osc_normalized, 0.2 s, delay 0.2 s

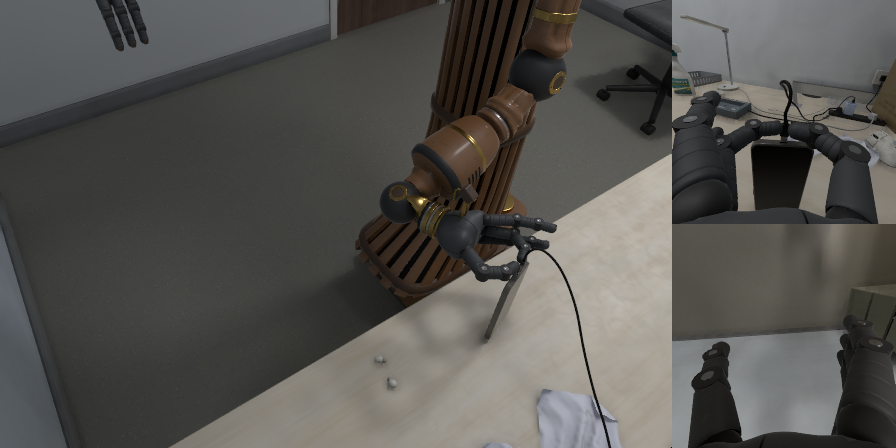R 699 -236 364, 0 0 -100, 0 100 0, 126, tips 0 -75 145, 23 74 147, 0 74 147, -23 74 147. L 344 522 186, -31 95 4, 95 31 0, 5, tips 0 14 129, 23 -77 145, 0 -9 131, -23 -82 144. Camera 873 791 849, -37 -56 -74, -84 55 0

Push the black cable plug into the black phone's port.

[0.000, 0.000, 0.000, 0.000, 0.000, 0.000, -1.00, 0.000, 0.000, 0.000, 0.000, 0.000, 0.000, 0.000, 0.000, 0.000, 0.000, 0.000, 0.000, 0.007, 0.005, -0.004, 0.000, 0.000, 0.000, 1.00, 0.000, 0.000, 0.000, 0.000, 0.000, 0.000, 0.000, 0.000, 0.000, 0.000, 0.000, 0.000]
